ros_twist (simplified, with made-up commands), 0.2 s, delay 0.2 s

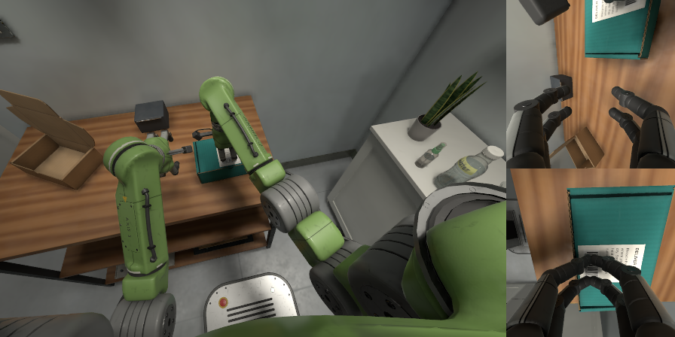R 542 -20 902, 2 0 -100, 100 4 2, 0, tips 19 -4 146, 18 6 146, -18 4 145, -18 -6 145. L 535 159 975, 68 2 -73, -73 -3 -68, 60, tips 19 38 146, 18 -38 146, -18 -38 147, -18 38 146. Base. Head -12 56. Camera 101 -15 1467, 54 -12 -83, -21 -98 0

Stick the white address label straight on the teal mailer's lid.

right_twist: {linear: {x: -0.001, y: 0.001, z: -0.037}, angular: {x: 0.00, y: 0.00, z: 0.00}}
right_gripper: {position: 0.000}
right_thumb: {thumb_x: 0.000, thumb_y: -0.036, thumb_z: 0.020}
right_index: {index_x: 0.000, index_y: 0.050, index_z: 0.025}
right_middle: {middle_x: 0.000, middle_y: 0.050, middle_z: 0.025}
right_ring: {ring_x: 0.000, ring_y: -0.050, ring_z: 0.025}
left_twist: {linear: {x: 0.000, y: 0.000, z: 0.000}, angular: {x: 0.00, y: 0.00, z: 0.00}}
left_gripper: {position: 0.060}
left_thumb: {thumb_x: 0.000, thumb_y: 0.000, thumb_z: 0.000}
left_index: {index_x: 0.000, index_y: 0.000, index_z: 0.000}
left_middle: {middle_x: 0.000, middle_y: 0.000, middle_z: 0.000}
left_ring: {ring_x: 0.000, ring_y: 0.000, ring_z: 0.000}
cmd_vel: {linear: {x: 0.000, y: 0.000}, angular: {z: 0.00}}
head: {pan: 0.00, tilt: 0.00}
